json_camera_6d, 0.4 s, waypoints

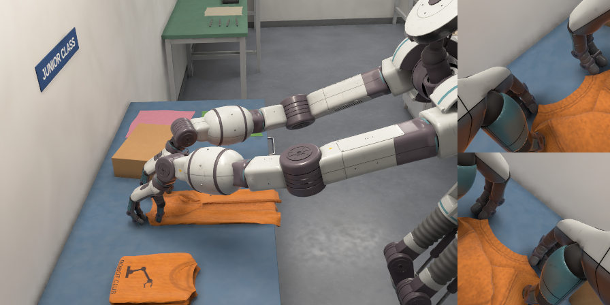R -256 142 1887, 7 86 51, -99 11 -5, 38, tips 21 29 153, 30 88 155, 6 87 155. L -273 226 1746, 8 86 50, 99 1 -17, 38, tips 21 -29 153, 30 -87 154, 6 -87 155. Base. Camera 1892, -4 -86 -51
{"right": {"position": [-0.256, 0.142, 1.887], "rotation": [0.101, 0.498, -0.861, -0.992, 0.115, -0.050], "gripper": 0.038, "thumb": [0.021, 0.029, 0.153], "index": [0.030, 0.088, 0.155], "middle": [0.006, 0.087, 0.155]}, "left": {"position": [-0.273, 0.226, 1.746], "rotation": [0.148, -0.508, 0.848, 0.986, 0.009, -0.167], "gripper": 0.038, "thumb": [0.021, -0.029, 0.153], "index": [0.030, -0.087, 0.154], "middle": [0.006, -0.087, 0.155]}, "base": [0.000, 0.000, 0.000]}

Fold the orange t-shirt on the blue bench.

{"right": {"position": [-0.253, 0.145, 1.890], "rotation": [0.102, 0.498, -0.861, -0.992, 0.113, -0.052], "gripper": 0.029, "thumb": [0.021, 0.034, 0.153], "index": [0.030, 0.082, 0.155], "middle": [0.006, 0.083, 0.155]}, "left": {"position": [-0.270, 0.230, 1.747], "rotation": [0.148, -0.508, 0.849, 0.986, 0.011, -0.166], "gripper": 0.028, "thumb": [0.021, -0.033, 0.153], "index": [0.030, -0.084, 0.154], "middle": [0.006, -0.081, 0.155]}, "base": [0.000, 0.000, 0.000]}
